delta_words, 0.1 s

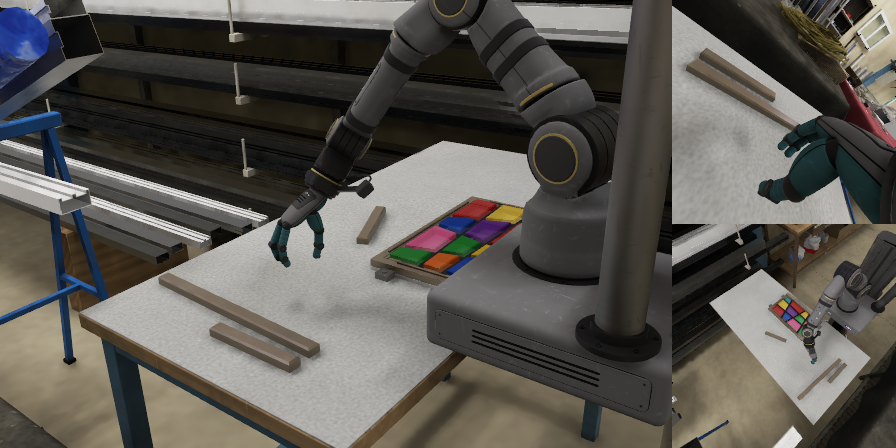R -83 509 1059, 1 100 0, -91 1 -41, 43, tips 13 11 105, 18 67 106, 3 67 106. Base. Camera 575, -2 39 92, 100 4 0

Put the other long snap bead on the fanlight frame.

R left 68 up 1 near 42 ccw 13 close 1t500500500i500500500m500500500 B500500500
